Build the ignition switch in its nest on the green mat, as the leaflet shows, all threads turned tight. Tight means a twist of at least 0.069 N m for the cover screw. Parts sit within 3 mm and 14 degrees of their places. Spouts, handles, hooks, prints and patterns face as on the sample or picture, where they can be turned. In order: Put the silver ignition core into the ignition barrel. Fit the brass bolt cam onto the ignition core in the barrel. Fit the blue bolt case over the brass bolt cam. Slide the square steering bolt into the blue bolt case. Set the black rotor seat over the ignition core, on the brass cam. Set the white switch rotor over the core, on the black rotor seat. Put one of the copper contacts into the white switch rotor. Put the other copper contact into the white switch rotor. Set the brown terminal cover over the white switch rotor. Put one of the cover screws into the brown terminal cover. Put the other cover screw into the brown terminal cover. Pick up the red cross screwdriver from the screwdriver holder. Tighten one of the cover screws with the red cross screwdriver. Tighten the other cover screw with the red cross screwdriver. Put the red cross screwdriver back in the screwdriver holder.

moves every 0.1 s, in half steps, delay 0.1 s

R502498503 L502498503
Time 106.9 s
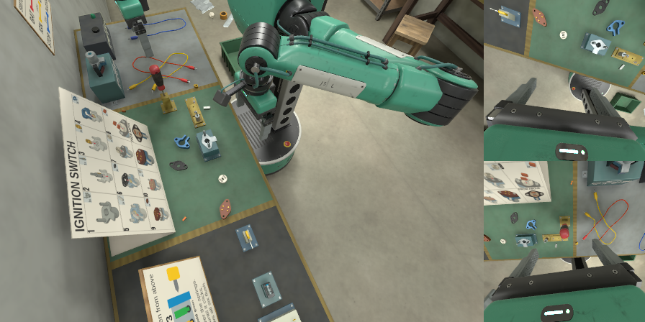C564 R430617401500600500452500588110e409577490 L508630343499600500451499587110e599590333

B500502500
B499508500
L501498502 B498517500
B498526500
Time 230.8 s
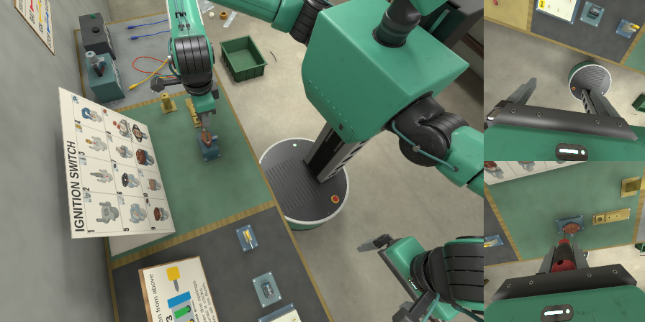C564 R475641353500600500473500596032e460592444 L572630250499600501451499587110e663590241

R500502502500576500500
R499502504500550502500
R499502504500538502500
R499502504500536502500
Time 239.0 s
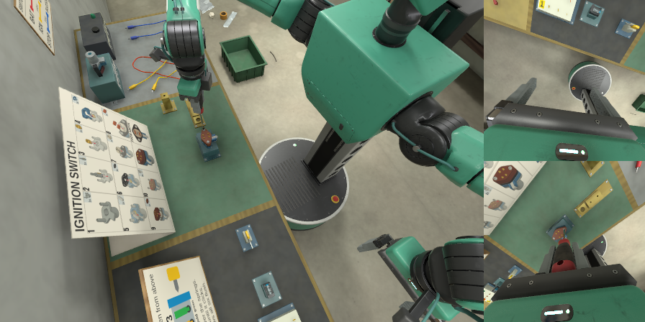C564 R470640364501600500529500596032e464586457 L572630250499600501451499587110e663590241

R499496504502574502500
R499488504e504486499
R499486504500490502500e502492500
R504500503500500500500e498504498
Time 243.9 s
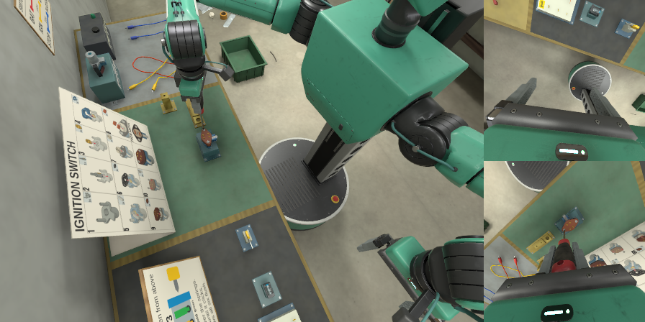C564 R470640364500600501479501402032e459603454 L572630250499600501451499587110e663591241

R502502502500624500500
R504502503500622500500e503484505
R502502502500624500500
R502502502500624498500
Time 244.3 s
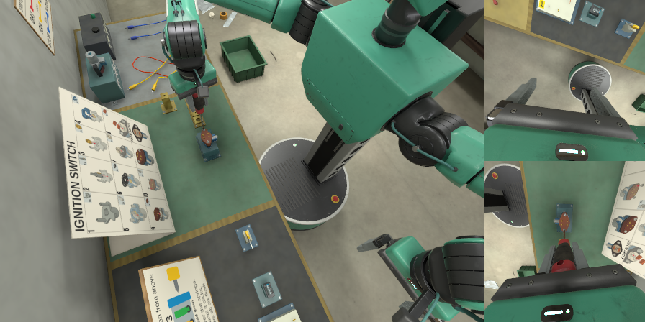C564 R470640364500600500406500466032e460598455 L572630250499600501451499587110e663590241

R502502502500624498500e504484503
R502502502500622500500
R502502502500624500500e505480503
R502502502500624500500
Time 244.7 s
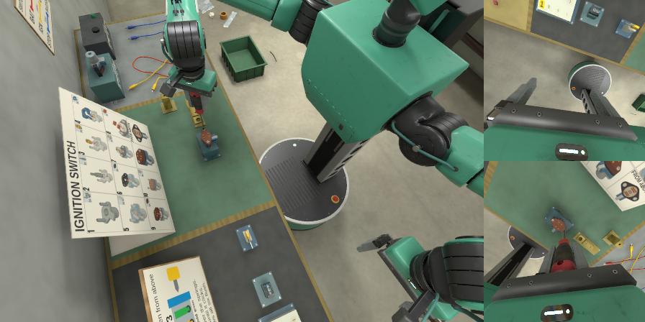C564 R470640364500600501409500542032e461595455 L572630250499600501451499587110e663590241

R502502502500624500500
R502502502500622500500e506480501
R502502502498622500500
R502502502500622500500e506480501
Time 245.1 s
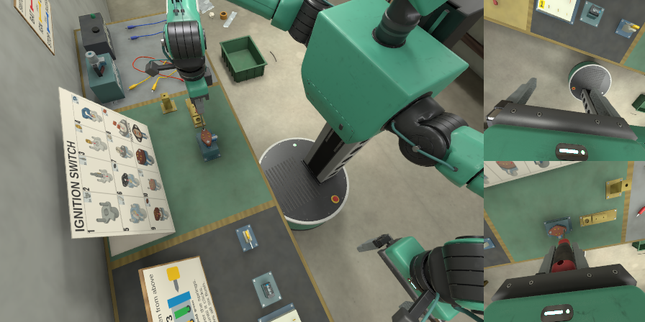C564 R470640364500600501477499597032e462591456 L572630250499600501451499587110e663591241

R502502502500622500500
R502502502500622500500e506480499
R502502502500622500500
R501502504500614500500e508476500
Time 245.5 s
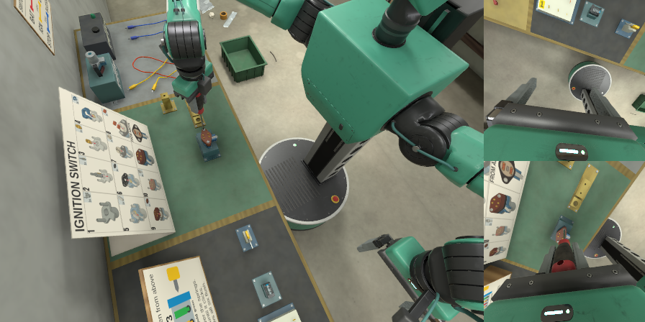C564 R471640364500600501562499579032e464586456 L572630250499600501451499587110e663590241

R501502504500572500500
R501502504500526500500
hold
hold
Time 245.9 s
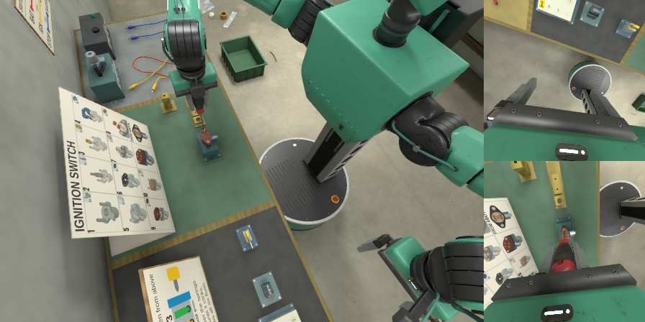C564 R471640364500600500594500535032e465583456 L572630250499600501451499587110e663590241

R500494502
R500486502500492500500
R502486502500450500500
R502492502500404500500
